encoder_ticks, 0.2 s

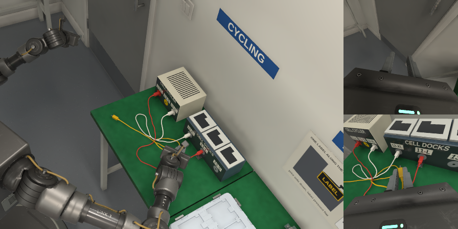R joints 50 70 -60 102 -27 -21 -93, 635 -448 95, 81 17 -56, 20 -98 0, 13. L joints 48 19 -27 88 -10 -79 -132, 769 284 170, 80 23 -55, 27 -96 0, 34. Torso joints 680. Base. Camera -216 -777 1486, 55 27 -79, 59 -80 14
2619,2849,1368,3210,1744,1812,992,13,2599,2263,1736,3051,1935,1145,549,34,680,0,0,2048

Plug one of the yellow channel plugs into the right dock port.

2597,2867,1373,3198,1767,1747,1040,0,2599,2263,1735,3051,1935,1144,549,34,680,0,0,2048
